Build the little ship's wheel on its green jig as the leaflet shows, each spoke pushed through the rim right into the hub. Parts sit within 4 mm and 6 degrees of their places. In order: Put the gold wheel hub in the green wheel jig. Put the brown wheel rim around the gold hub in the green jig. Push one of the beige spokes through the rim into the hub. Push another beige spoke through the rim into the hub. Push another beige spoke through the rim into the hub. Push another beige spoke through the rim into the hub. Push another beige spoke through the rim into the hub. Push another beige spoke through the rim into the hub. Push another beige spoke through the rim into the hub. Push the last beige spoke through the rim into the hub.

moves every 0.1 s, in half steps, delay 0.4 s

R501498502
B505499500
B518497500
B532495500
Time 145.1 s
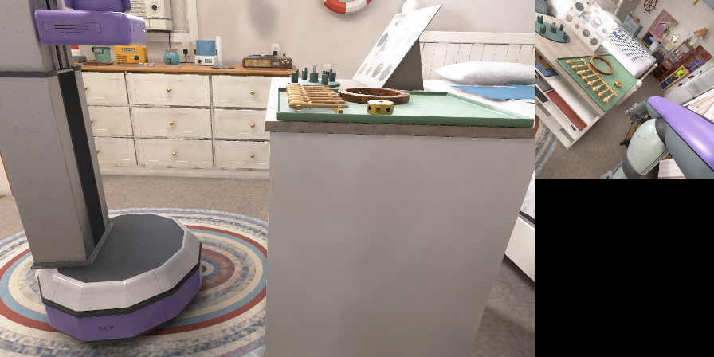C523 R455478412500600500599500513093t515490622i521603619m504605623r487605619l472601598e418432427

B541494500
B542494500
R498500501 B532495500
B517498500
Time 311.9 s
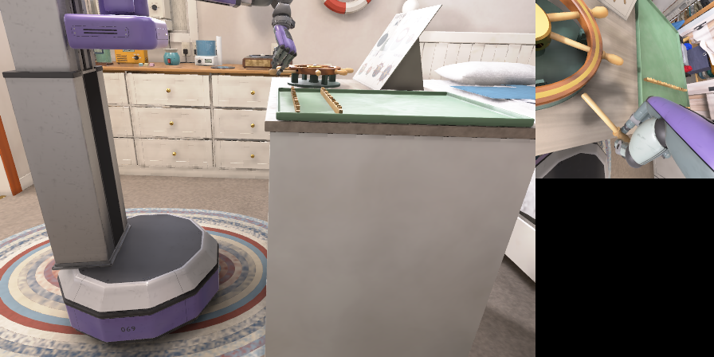C523 R508527546454589507561537430000t515538621i516563622m507533570r492528565l483530558e487468555

R500498500504500498500
R500498500504498496500
R503498501
R504498503
R507500505501500497500
R507500505
R507498505
R507498505
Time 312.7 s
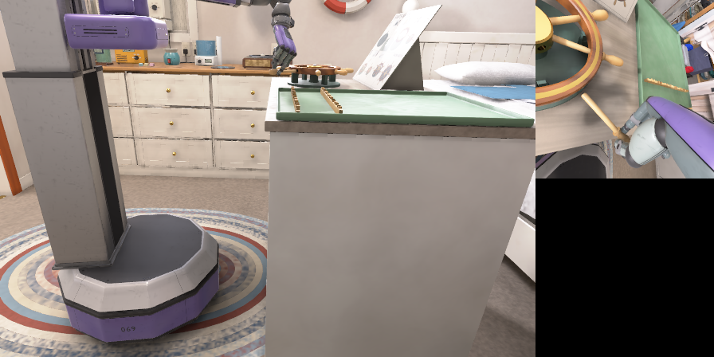C523 R509527547456589508563537432000t515538621i516563622m507533570r492528565l483530558e487467554

hold
hold
hold
R504498504
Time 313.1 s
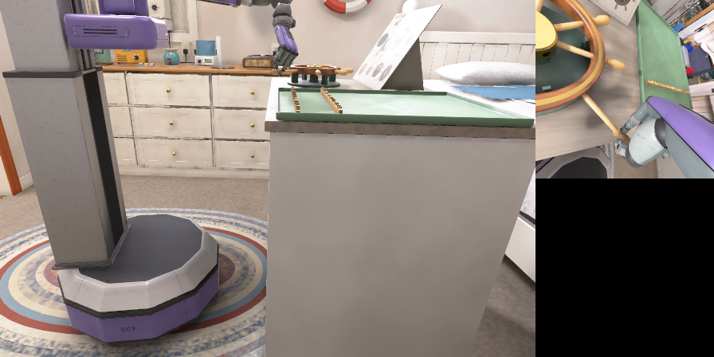C523 R511527548457590508563537432000t515538621i516563622m507533570r492528565l483530558e488468555

R513500512
R525500523
R536500531
R540498536
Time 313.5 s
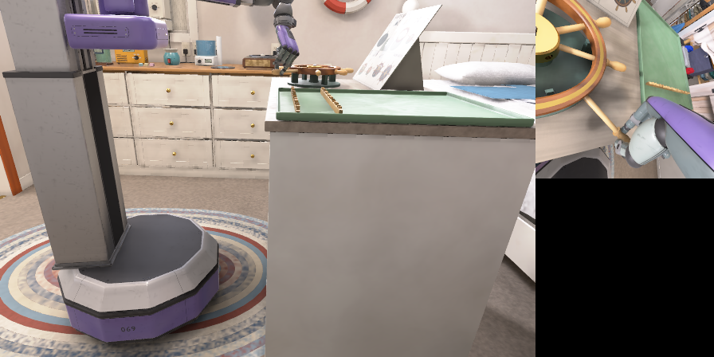C523 R511527549457590508563537432000t515538621i516563622m507533570r492528565l483530558e489468556

R537498533
R525498523
R513498513
R504498504
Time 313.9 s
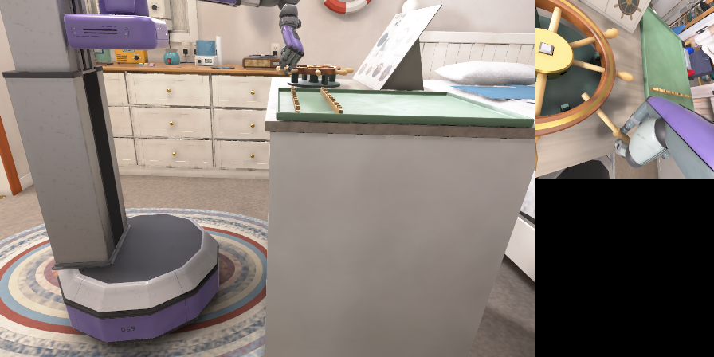C523 R518527555456590508563537432000t515538621i516563622m507533570r492528565l483530558e495468561

hold
hold
hold
hold
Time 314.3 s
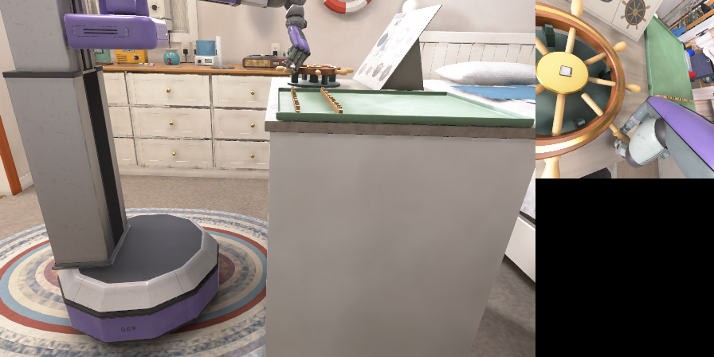C523 R522527559456590508563537432000t515538621i516563622m507533570r492528565l483530558e499468564

R500498500
R503498501
R504498504
R507500505
R509500509
R512498510
R512498510
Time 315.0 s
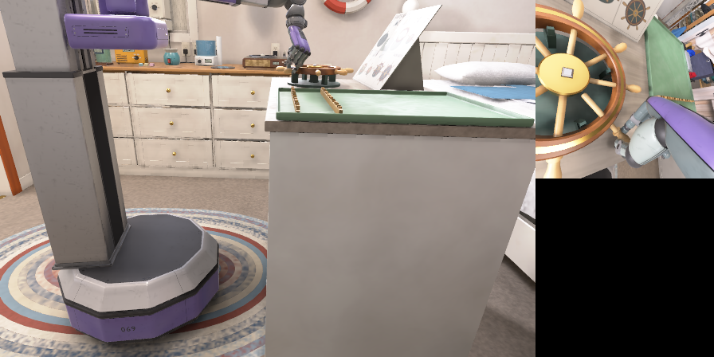C523 R522527559457590508563537432000t515538621i516563622m507533570r492528565l483530558e500468565

R511498508
hold
R501498502
hold
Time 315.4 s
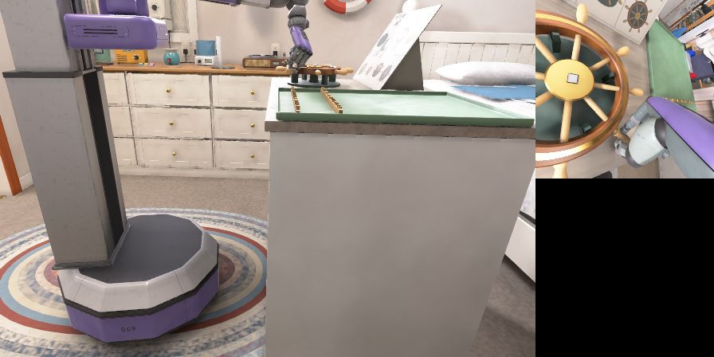C523 R524527561456590508563537432000t515538621i516563622m507533570r492528565l483530558e502468567

hold
hold
Rt501506498i501493499r500500499l500500501
R500498500t501500500i501500500r500500499l500500499
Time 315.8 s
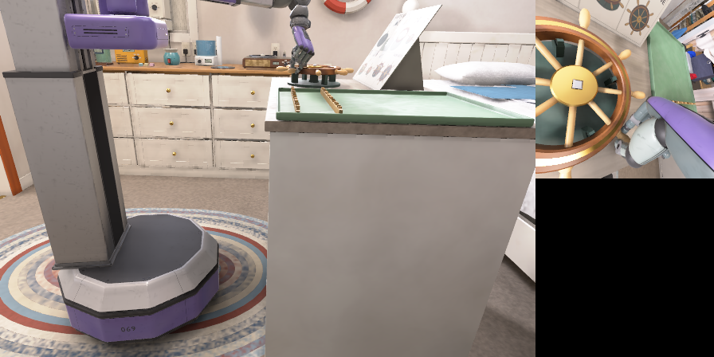C523 R525527562456590508563537432000t515538621i516563622m507533570r492528565l483530558e503468567

R503498501t500499500i500501500r500500499l501500500
R503496501r499500500l501500500
R500478500t500499500i499501500r500500501l500500501
R497452499i500502500r499500500
R493420499t500495500i500505501m500500501r500500501
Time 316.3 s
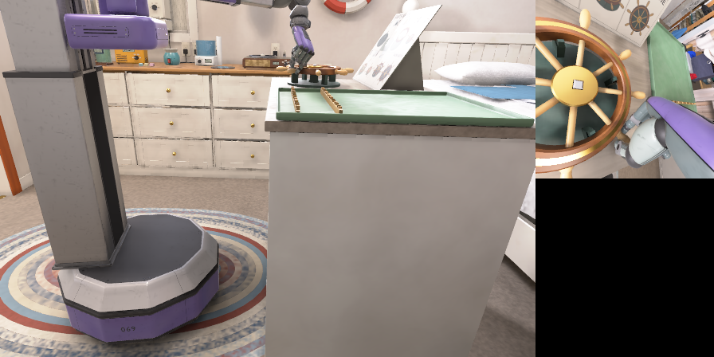C523 R526527563457590508563537432000t515536622i516564623m507533570r492528565l483530558e503468568

R488398499t500493500m500502505r500500503l501500504
R481388498t500493500i500502500m500501510r500500505l500501508
R477394498m499502512r499502508l500501506
R479418497i499499500
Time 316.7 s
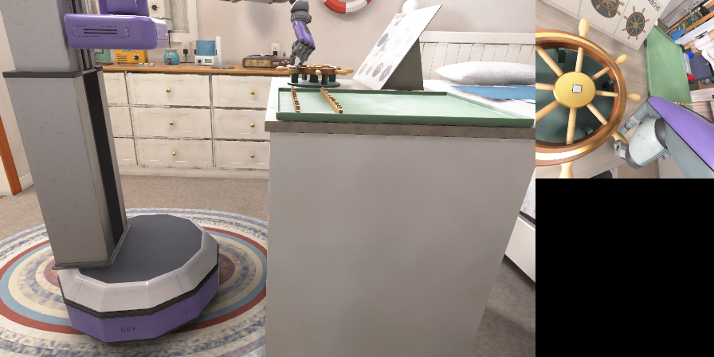C523 R526518563457590508563537432000t515535622i516566623m507533570r492528566l482530558e503460568

R486446498m500502504r500502505l500501502
R492474497m500501503r500501503l500501502
R496490497m500501503l500501505
Rm500501503r500501501l500501505
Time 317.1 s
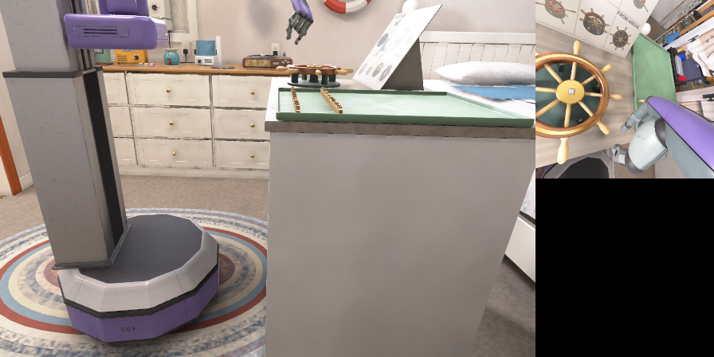C523 R522497563457590508563536432008t515528621i515568623m506535582r491530574l482531565e499444568

hold
hold
hold
hold
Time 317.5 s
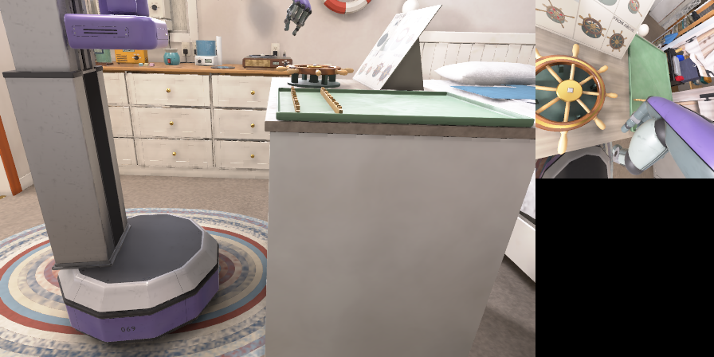C523 R521494563457590508563537432009t515528621i515568623m506536586r491531578l482532569e499441568

hold
hold
hold
hold
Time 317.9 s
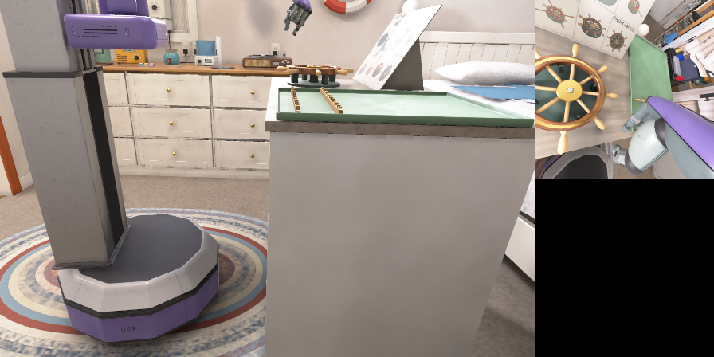C523 R521494563457590508563537432009t515528621i515568623m507537587r492532578l482532570e499441568

hold
hold
hold
hold
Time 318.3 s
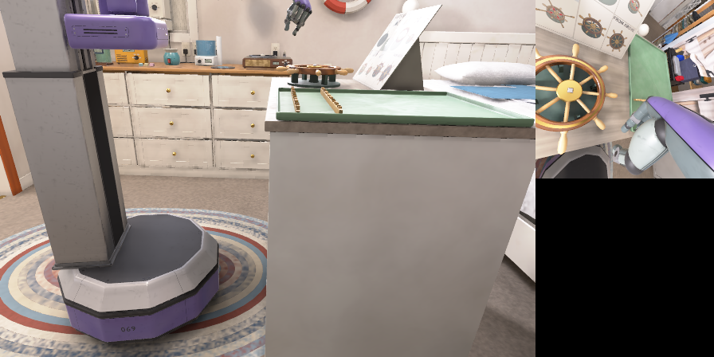C523 R521494563457590508563537432009t515528621i515568623m507537587r492532578l482532570e499441568

done
